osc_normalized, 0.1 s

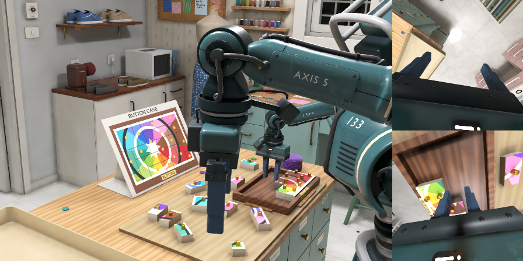R 267 -493 946, 0 0 -100, 90 -44 0, 30. L 372 451 1290, 0 0 -100, 0 100 0, 110. Base. Camera 328 1016 1569, 13 -95 -30, -99 -15 2

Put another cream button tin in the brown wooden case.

[0.167, -0.044, 0.010, -0.006, 0.013, -0.033, 0.45, 0.000, 0.000, 0.000, 0.000, 0.000, 0.000, -1.00, 0.000, 0.000, 0.000]
